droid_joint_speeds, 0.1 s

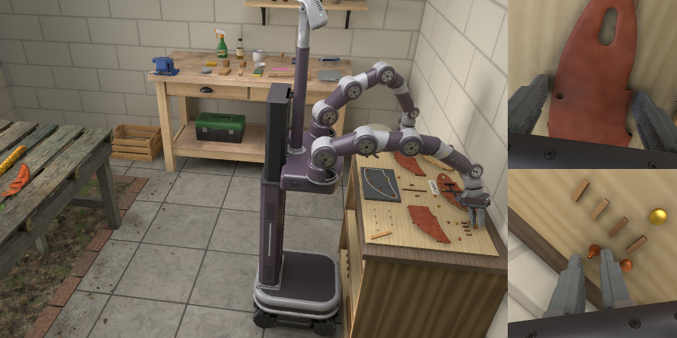R joints -2 67 9 43 -20 46 -36, 687 -225 36, 28 -24 -93, -71 60 -37, 20. L joints 19 42 13 90 0 34 -109, 478 334 31, 0 0 -100, 100 0 0, 94. Torso joints 694. Base. Camera -7 -1654 1097, -12 84 -53, 99 15 1

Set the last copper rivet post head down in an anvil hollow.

[0.02, 0.01, -0.01, 0.00, 0.07, 0.01, -0.05, 1.00, -0.01, 0.04, -0.02, -0.05, -0.01, 0.08, 0.03, 0.43, 0.000, 0.000, 0.000, 0.00]
